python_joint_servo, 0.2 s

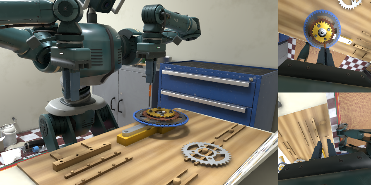R joints 141 72 -125 121 -71 94 136, 354 -317 168, 0 0 -100, -100 1 0, 19. L joints 107 11 -87 96 107 -95 -87, 382 -30 181, 0 0 -100, 12 -99 0, 4. Torso joints 323. Base. Camera 875 -647 321, -64 73 -23, 75 67 4
right.servo_j([2.452, 1.250, -2.186, 2.116, -1.236, 1.637, 2.373])
right.gripper.move(0.019)
left.servo_j([1.868, 0.188, -1.511, 1.677, 1.871, -1.651, -1.515])
left.gripper.move(0.004)
torso.move(0.323)
base.move(0.000, 0.000, 0.000)

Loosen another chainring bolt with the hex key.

left.servo_j([1.852, 0.188, -1.498, 1.685, 1.857, -1.660, -1.628])
left.gripper.move(0.000)
